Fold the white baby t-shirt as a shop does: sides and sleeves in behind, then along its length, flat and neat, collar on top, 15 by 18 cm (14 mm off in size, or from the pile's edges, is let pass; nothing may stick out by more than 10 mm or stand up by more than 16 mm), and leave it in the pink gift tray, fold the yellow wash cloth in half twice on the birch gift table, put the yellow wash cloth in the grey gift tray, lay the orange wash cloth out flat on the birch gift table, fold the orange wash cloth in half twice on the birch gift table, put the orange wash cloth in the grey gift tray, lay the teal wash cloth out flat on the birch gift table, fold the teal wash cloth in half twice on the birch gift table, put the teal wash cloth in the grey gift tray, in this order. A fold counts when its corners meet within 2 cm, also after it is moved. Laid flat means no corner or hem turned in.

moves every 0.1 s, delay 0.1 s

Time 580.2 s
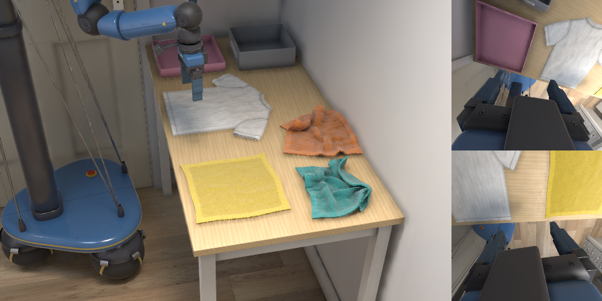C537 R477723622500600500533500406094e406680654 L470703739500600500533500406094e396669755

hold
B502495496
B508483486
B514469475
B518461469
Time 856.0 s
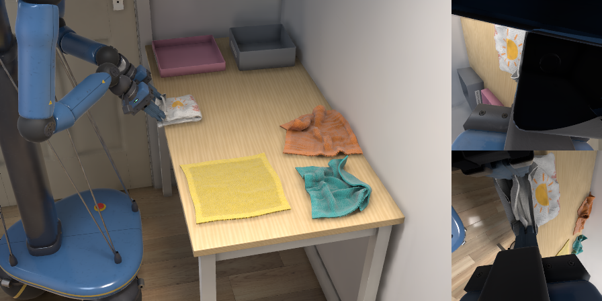C537 R450768656566575510574433512004e374722580 L446768683566574510427567489005e349722733

hold
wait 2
L500500501
hold
L499500500
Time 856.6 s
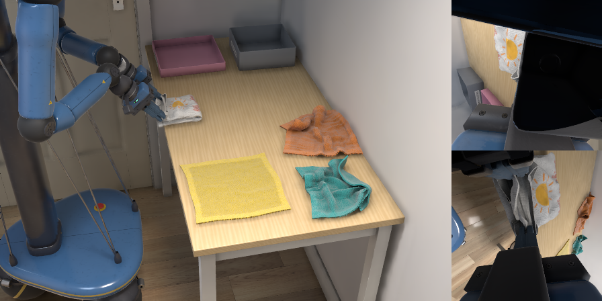C537 R450768656566575510574433512004e374722580 L446768684566574510427567489005e349722733

hold
hold
R500500500500500500520 L501500500500500500519
hold
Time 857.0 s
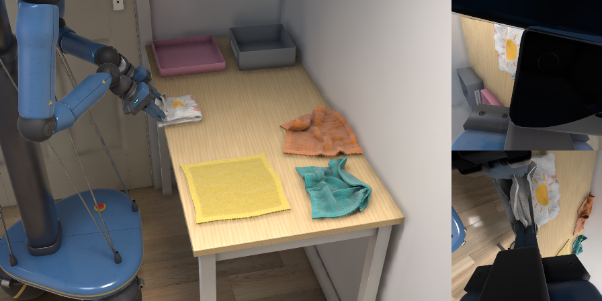C537 R450768656566575510574433512004e374722580 L445768684566574510427567489005e349722733

hold
hold
hold
hold
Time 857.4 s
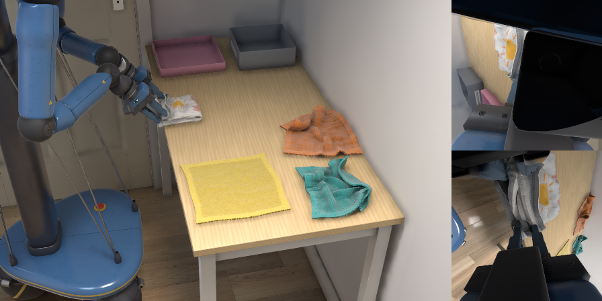C537 R450768656566575510574433512024e374722580 L446768684566574510427567489024e349722733

hold
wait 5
R498496500 L498496500
R496492499 L495492500
R492490497 L491489499
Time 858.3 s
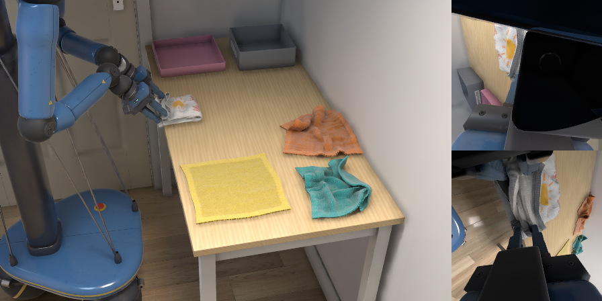C537 R449767656566575510574433512024e374722579 L445767684566574510426567489024e349722734

R488488496 L488488499
R488487494 L487487501
R490487492 L488488503
R493490492 L491490504
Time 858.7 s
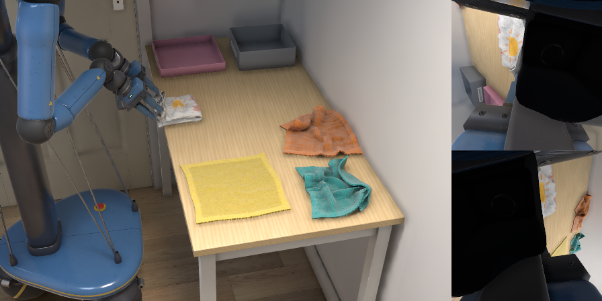C537 R445763655566575510574433512024e374721575 L440762684566574510427567489024e348720737

R496493494 L494492504
R499496496 L497496503
L499499501
R500500500
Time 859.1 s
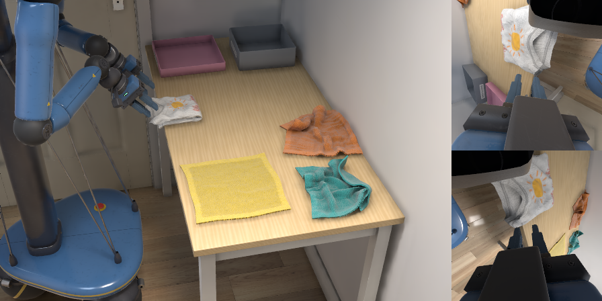C537 R443759652566575510574433512024e373720572 L437759685566574510427567489024e347719740

hold
hold
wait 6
B497500501
B487498503
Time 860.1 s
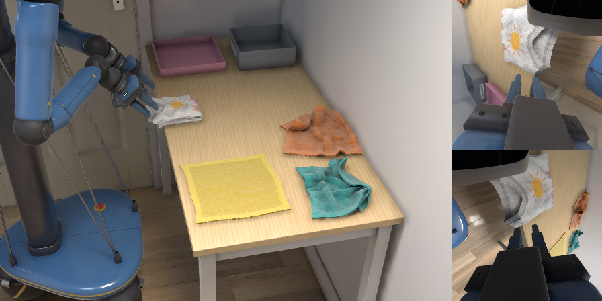C537 R443759652566575510574433512024e373720572 L437759685566574510427567489024e347719740

B472496507
B458494510
B450492512
B447492513
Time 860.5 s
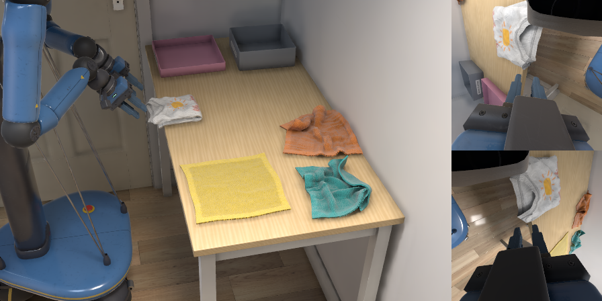C537 R427759649565575512573434514024e360720568 L421759683566575512427567486024e329719735

B450492513
B459494510
B473496507
B490499503
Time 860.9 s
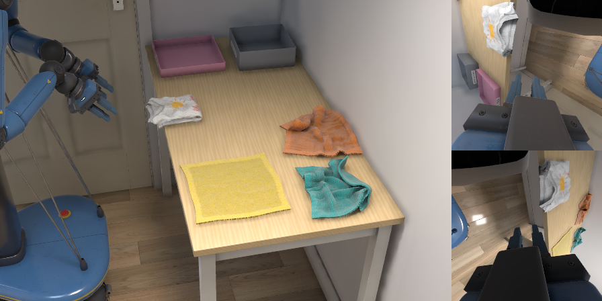C537 R409759646566574514572433516024e347720563 L402758679566574514428567484024e311719729

hold
hold
hold
hold
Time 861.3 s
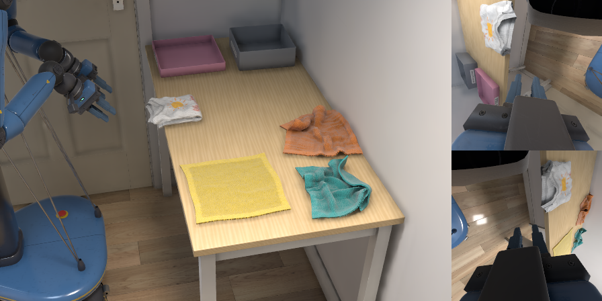C537 R410760646565575514573434516024e345720562 L403759679565575514427567484024e308719728

hold
hold
hold
hold
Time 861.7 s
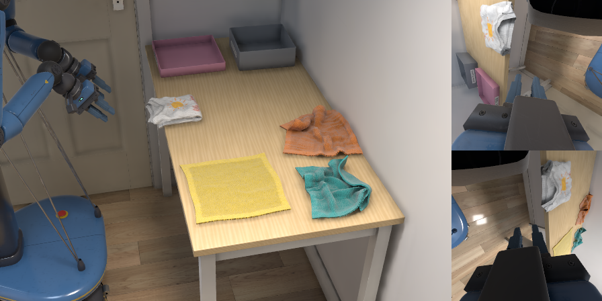C537 R409759646565574514573433516024e345720562 L401759679566574514428567484024e308719728

hold
R502501501501500498540 L502501500500500498540
R503503501501499495540 L504503500501501495540
R505505501502499492540 L506506500502502492540
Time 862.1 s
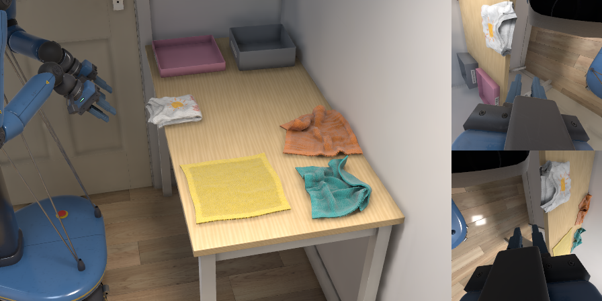C537 R410760646568572515570431516024e345719562 L403759679568572514430569485024e308719729

R508506502503499490540 L509507500502502490540
R511508503503499489540 L511508501502502488540
R512509503503498488540 L512509502502502487540
R511509504504498487533 L512510501502502487534
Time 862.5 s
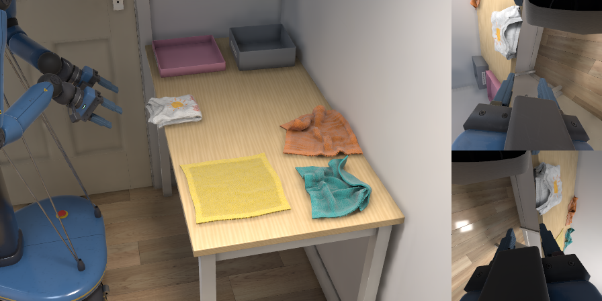C537 R414763647577561519560421514060e345719560 L407763679578561514440580489058e308718730

R510509503504498487500 L512509500502502487500
R511509503504498487500 L512509500502503486500
R511509503504499487500 L513509501502503486500
R511508503504499487500 L513509501502502487500
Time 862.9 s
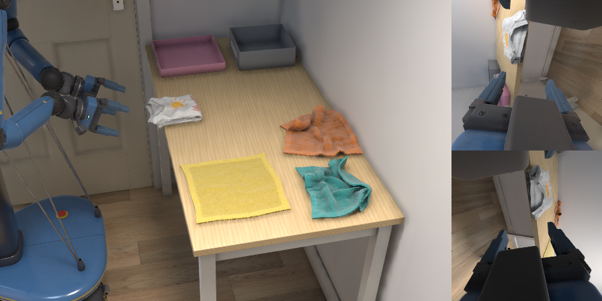C537 R419768648588541524540409510085e346720561 L413767679591540512460591494085e309719729

R511508503503498487500 L512509501502502487500
R510508503503498488500 L511509501502502488500
R509507503503499489500 L509508501502502490500
R507506502502499491500 L508505500502502492500
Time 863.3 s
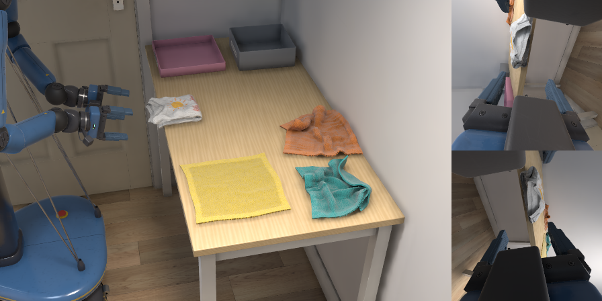C537 R424771650593523528522403506085e346721566 L418771680597523510477597497085e311721724

R505504501502499494500 L505504500501501494500
hold
L501500500500500499500
R500500500
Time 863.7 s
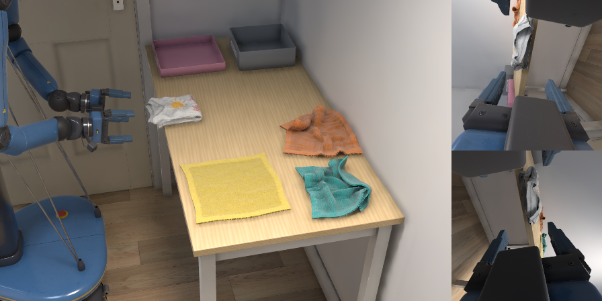C537 R425772650594517529517402505085e346722568 L419772680598517509483598498085e312722722

hold
R501500500500500500497 L500500500500500500497
R504500501499500502500 L504500500500500502500
R507500502499500503500 L508500499499499503500
R512499503500501505500 L513499498498499505497
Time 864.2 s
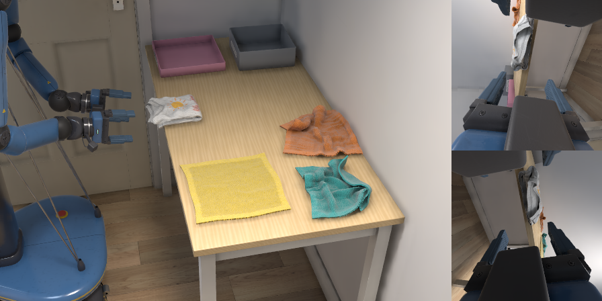C537 R426773650594519529518402506085e346722568 L420773680598519509482598498082e312722722

R517499503499501507497 L517499497498499507500
R520499504499501509500 L520499499498499508497
R521499505499501509497 L522499501498499508500
R522499505499501506500 L523499502498500506500
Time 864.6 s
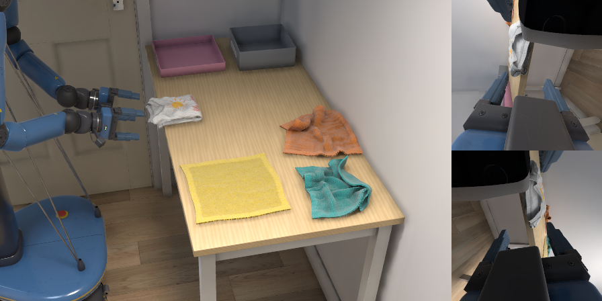C537 R433772652592528528528404506080e343723572 L427772679595528510472596495076e313723717

R522499504499500504497 L522499503499500504500
R522500504500500503500 L522500505499500503500
R522499505500500502500 L522500505499500503500
R520500504499500502500 L521499504500500503497
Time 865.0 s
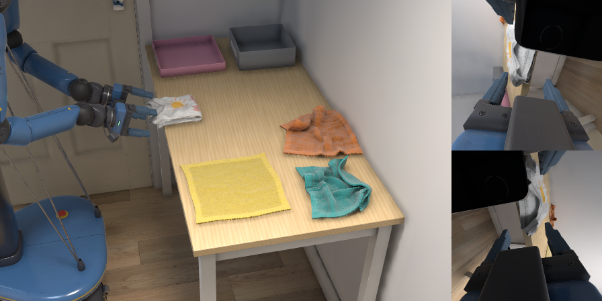C537 R443772654590535527535406507074e343725579 L437772680593535510465594493076e317725711

R517500504499500502500 L518500504500500502497
R513500503500500502500 L514500503499500502500
R510499502500500502500 L509499502499500502497
R505498500499500502500 L505498501500500502500
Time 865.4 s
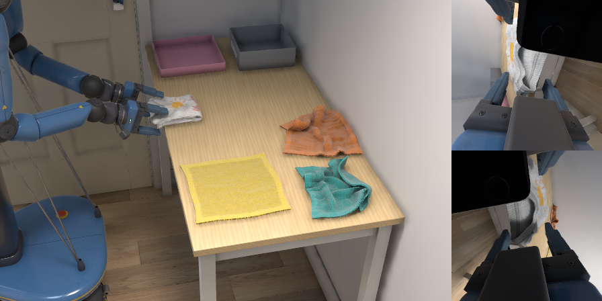C537 R451772655589538527538408507074e346726585 L445772682592539509462592492073e321726707

R502496500499500503500 L502497501500500502500
R502495500499501504500 L502495501499499504500
R502494501499501505500 L502494501499499506500
R503494500499500507500 L503493501499500507500
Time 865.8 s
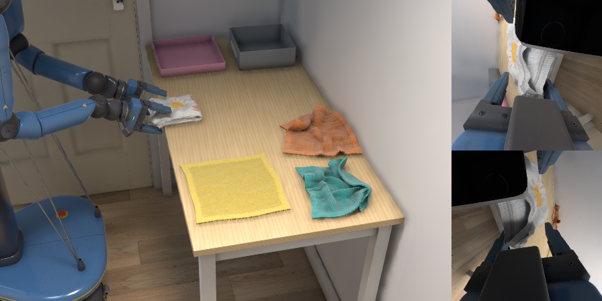C537 R452771655587542526542410508074e346726586 L447771682590542509458590492073e323726706

R503493500499500508500 L502493500498500507500
R502493500498500507500 L502494500498500507500
R502494501498500507500 L502495500498500508500
R502496501499500507500 L502495500499500507500
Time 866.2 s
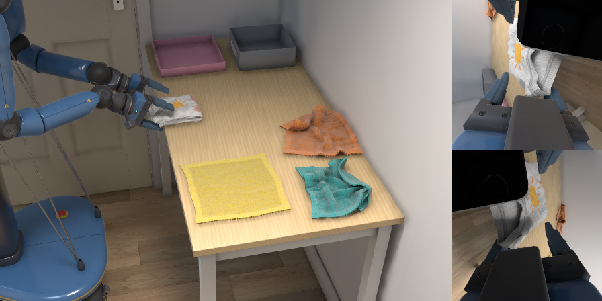C537 R454768656581553524552416511074e348726588 L448768682584553508447584489073e325727705

R502496501499500506500 L502496500499500506500
R501498500499500505500 L502497500499500505500
R501498500499500504500 L501498500499500504500
hold
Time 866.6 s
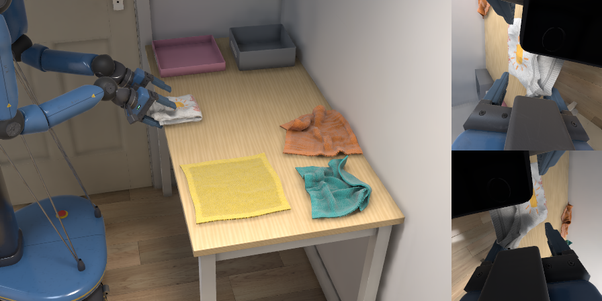C537 R454767656576561524560421512074e349727590 L449766682579561507440579488073e327727704

hold
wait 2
R500500500500500500497 L500500500500500500497
R500500500500500500496
L500500500500500500496
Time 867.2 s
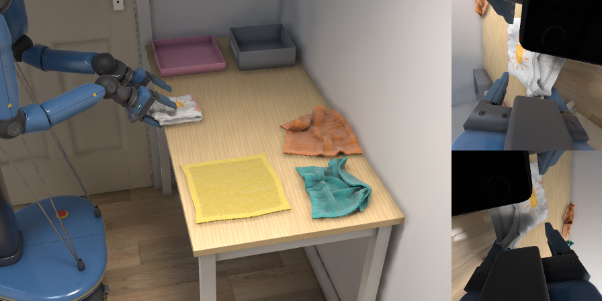C537 R454766656575561524560421512074e350727590 L449766682579562507439579488073e327727704

hold
R499500500500500500497
L500500500500500500497
R500499500500500500497
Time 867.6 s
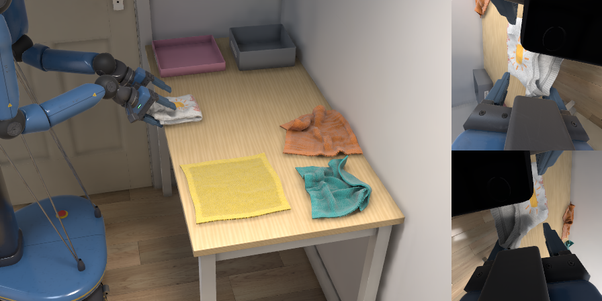C537 R454767656575561524561421512067e350727590 L449766682579562507439579488066e327727704

L500499500500500500497
R500500500500500500497
L500500500500500500497
R500500500500500500497
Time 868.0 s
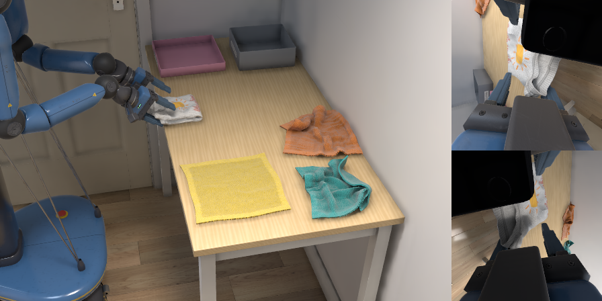C537 R454766656575561524561421512061e350727590 L449766682578562507439579488060e327727704

L500500500500500500497
R500500500500500500497
L500499500500500500497
R500499500500500500497
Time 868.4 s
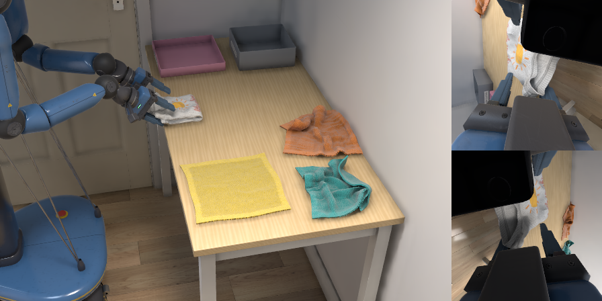C537 R454767656575562524561421512055e350727590 L449766682578562507439579488054e327727704

L500500500500500500497
R500500500500500500497
L499500500500500500497
R500500500500500500497
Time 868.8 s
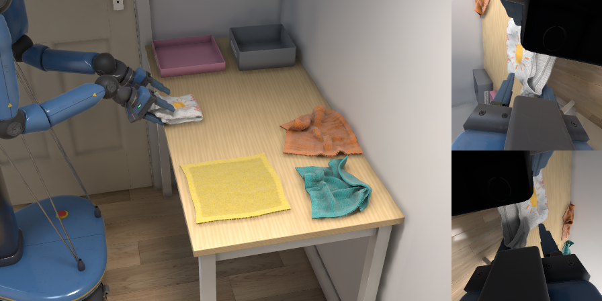C537 R454766656575562523561421512049e350727590 L449766682578562507439579488048e327727704

L500500500500500500497
R500499500500500500497
L500499500500500500497
R500500500500500500497
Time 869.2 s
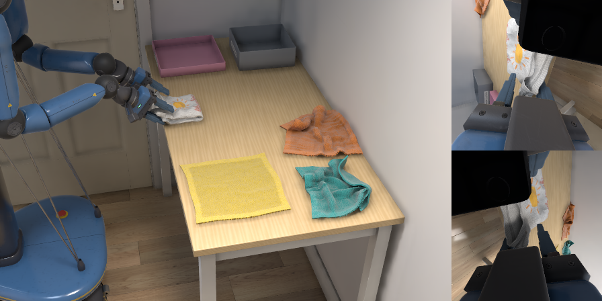C537 R454766656575562524561421512043e350727590 L449766682578562507439579488042e327727704

L500500500500500500497
R500500500500500500497
L500500500500500500497
R500500500500500500497
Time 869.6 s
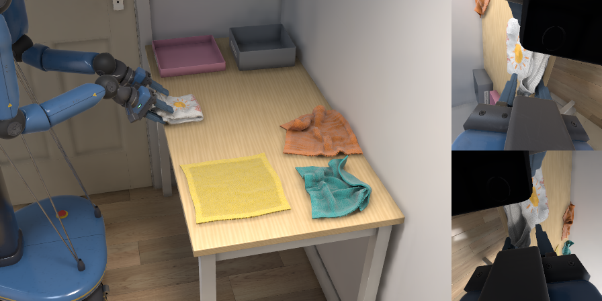C537 R454766656575562524561421512037e350727590 L449766682578562507439579488036e327727704

L500500500500500500497
R500499500500500500497
L500499500500500500497
R500500500500500500497
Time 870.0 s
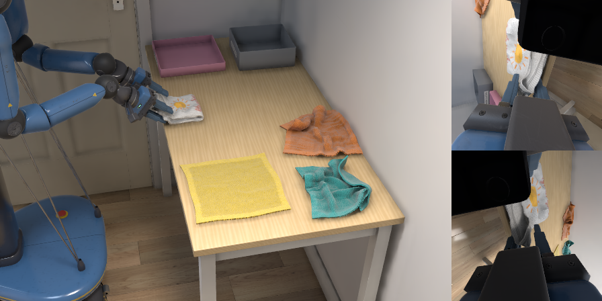C537 R454766656575562524561421512031e350727590 L449766682578562507439579488030e327727704

L500500500500500500497
R500500500500500500497
L500500500500500500497
R500499500500500500497
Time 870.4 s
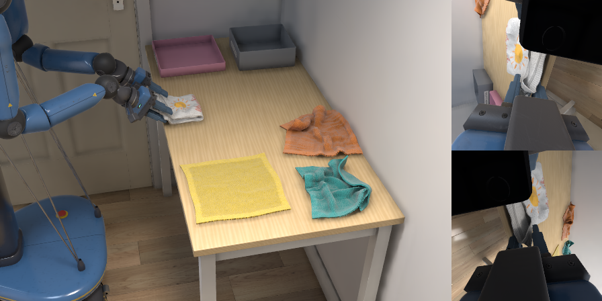C537 R454766656575562524561421512025e350727590 L449766682578562507439579488024e327727704

L500499500500500500497
R499500500500500500497
L500500500500500499497
R500500500500500500497
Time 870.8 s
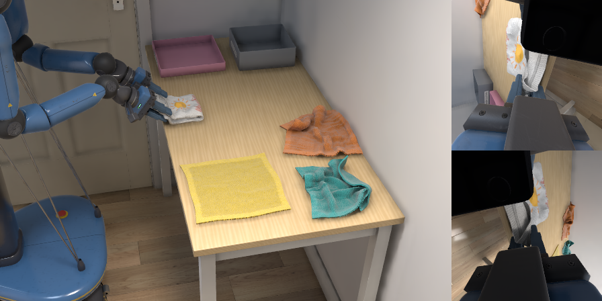C537 R454766656575562523561421512019e350727590 L449766682579562507439579488018e327727704

L499500500500500500497
R500500500500500500497
L500500500500500500497
R500499500500500500497
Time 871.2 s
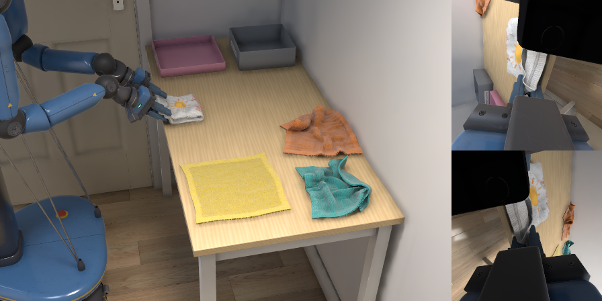C537 R454766656575562523561421512013e350727590 L449766682579561507440579488013e327727704

L500499500500500500497
R500500500500500500497
L500500500
hold
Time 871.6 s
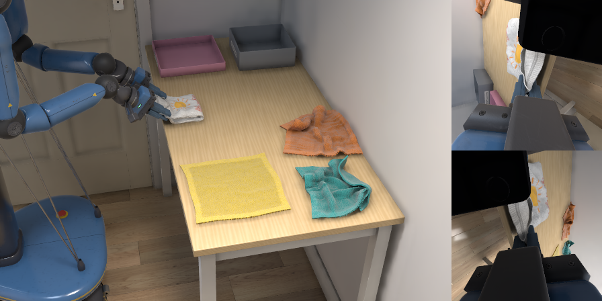C537 R454766656575562523561421512008e350727590 L449766682579561507440579488011e327727704

hold
hold
R500499500500500500496
hold
hold
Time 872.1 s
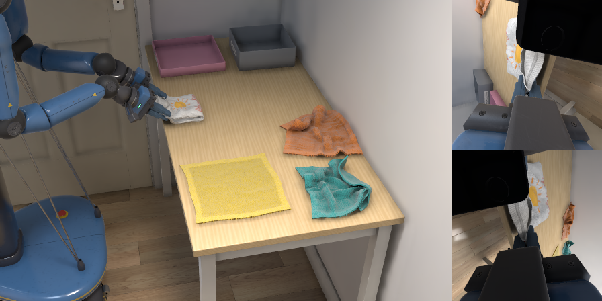C537 R454766656575562523561422512007e350727590 L449766682579561507440579488011e327727704

R500500500500500499508
hold
hold
hold
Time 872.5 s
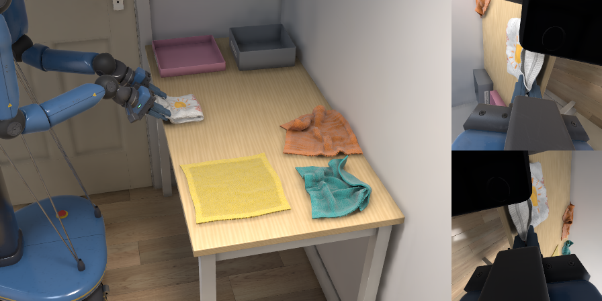C537 R454766656576561523560421512007e350727590 L449766682579561507440579488011e327727704

R501497500500500500507 L501497500500500500497
R501494500500500501500 L501494501
R502490501 L502490501500500501500
R504488501 L503488501
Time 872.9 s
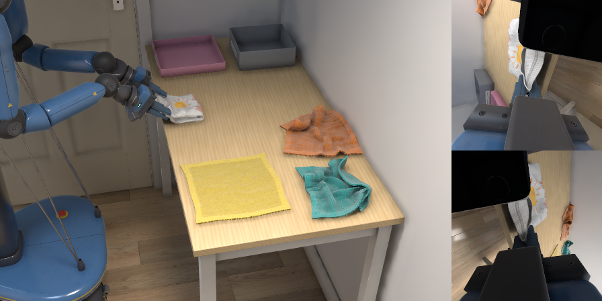C537 R455765656575562524561422512008e350727590 L449765683579562507439579488009e327727704

R505486501500500501500 L505486501500500501500
R505485501 L506484501
R506484501 L506484501
R507484501 L506484501500500501500
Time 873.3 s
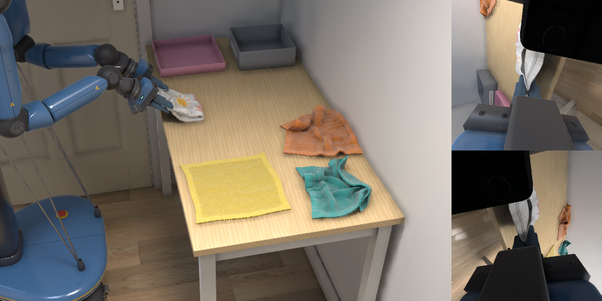C537 R457759657574563524562422512008e351727592 L452758683578563507438578488009e329727703

R507484501499500501500 L507484501
R507485501 L508485502
R507484502 L507486502
R507485501 L507484501
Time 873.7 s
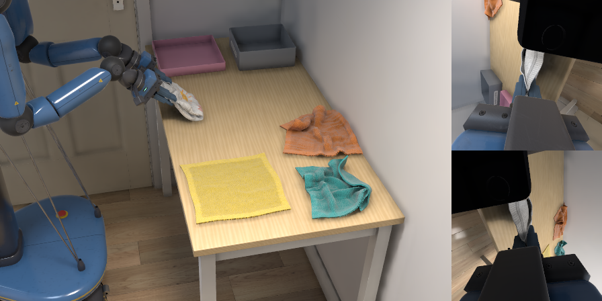C537 R460752657574564523562423513008e354727594 L455752684577563507438577488009e333727702

R506485501500500501500 L506484501500500501500
R505484501 L504484501
R504484501 L504484501
R503484501 L504484501
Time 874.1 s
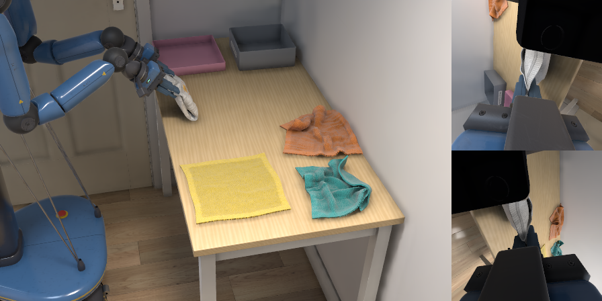C537 R462745657573564523563424513008e358727597 L457745684576564507437577488009e337727701

R503483501 L503484501500500501500
R503483501500500501500 L503483501
R503483500 L503483500
R502484500 L502484500
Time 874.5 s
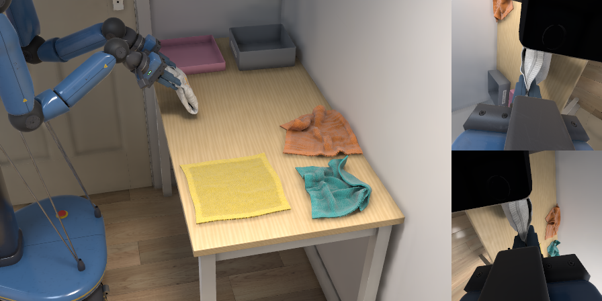C537 R464737658572565523564424513008e361727600 L459737684576565506436576488009e342727699

R501485500 L501484500
R501486500 L501486500500500501500
R501488500 L501489500
R501492500500500501500 L500492501
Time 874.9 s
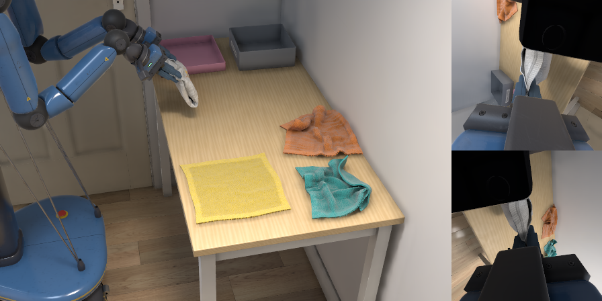C537 R464731658572565523564424513008e363727601 L459731684575565506436575488009e344726699

L500496500
hold
hold
R499499500
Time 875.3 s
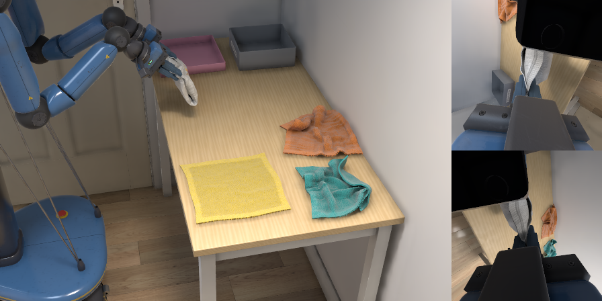C537 R465730658572566523565425513008e365727602 L459730684575566506435575488009e345726698

hold
hold
R500500500
hold
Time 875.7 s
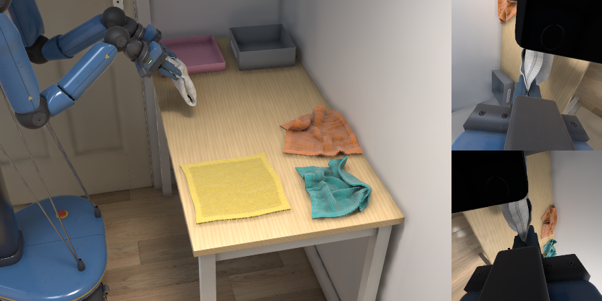C537 R465730658572566523565425513008e364727602 L459730684575565506436575488009e345726698

hold
hold
hold
hold
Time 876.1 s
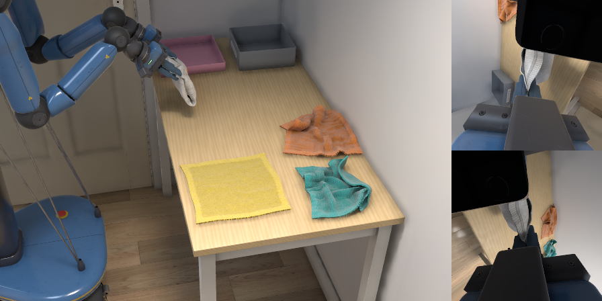C537 R465730658572566523565425513008e364727602 L459730684575565506436575488009e345726698

hold
hold
hold
hold
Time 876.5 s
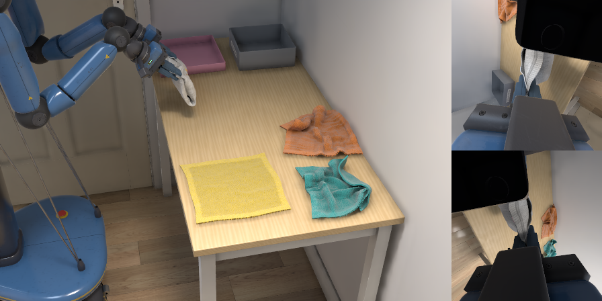C537 R465730658572566523565425513008e364727602 L459730684575565506436575488009e345726698

hold
hold
hold
hold
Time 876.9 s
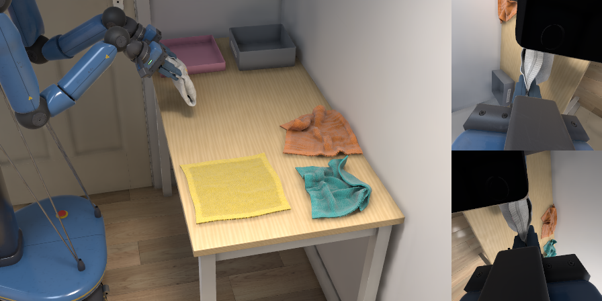C537 R465730658572566523565425513008e364727602 L459730684575565506436575488009e345726698

hold
hold
hold
hold
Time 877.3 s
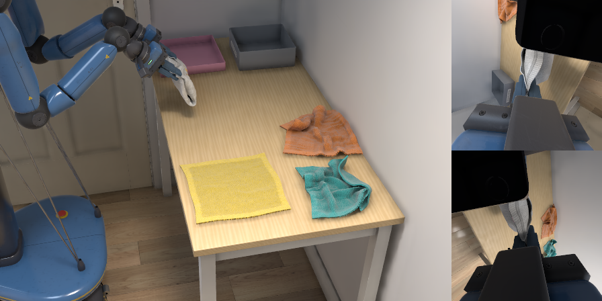C537 R465730658572566523565425513008e364727602 L459730684575565506436575488009e345726698

hold
hold
R501500502 L502499502
R503500504500501500500 L504499505500501500500
R505499506 L506500507
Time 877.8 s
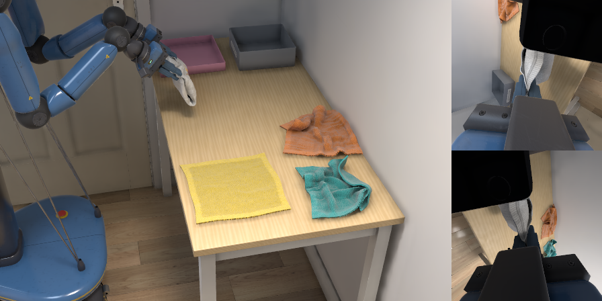C537 R465730658572565523565425512008e365727602 L460730685575565506436575488009e346726698

R507499508500502500500 L508500508500501500500
R508500510 L509500510500502500500
R508500511500502500500 L510499511500503500500
R508499511500502500500 L510499511
